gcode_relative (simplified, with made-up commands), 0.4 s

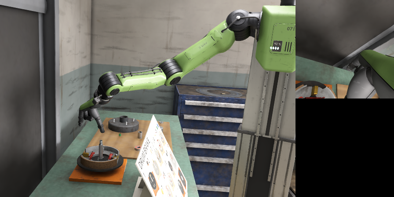R 416 -644 1007, -20 0 -98, -9 -100 2, 70, tips 15 -11 123, 15 104 124, 7 44 74, -10 41 66. Base. Camera 1294 -5 1380, -89 -40 -22, -42 90 6

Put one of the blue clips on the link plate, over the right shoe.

G91 G1 X-10.0 Y-1.1 Z-3.9 A-1.0 B0.2 C-0.7 S69.3
M100 (thumb) 0.0 2.2 0.6
M100 (index) 0.0 -1.6 0.1
